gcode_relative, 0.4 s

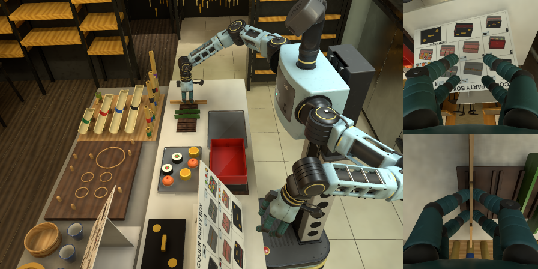R 457 -486 835, 0 0 -100, 14 99 0, 0, tips 18 -7 131, 19 8 131, -19 7 131, -19 -7 131. L 298 480 1121, 32 -12 -94, 35 94 0, 34, tips 19 25 131, 19 -25 131, -19 -25 131, -19 25 131. Base. Camera 490 948 1898, -5 -73 -68, -99 11 -5

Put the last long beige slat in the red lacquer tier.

T1 G91 G1 X-17.2 Y67.6 Z32.9 A0.1 B0.1 C12.6 S0.0
T2 G91 G1 X0.0 Y0.0 Z0.0 A0.0 B0.0 C0.0 S33.9
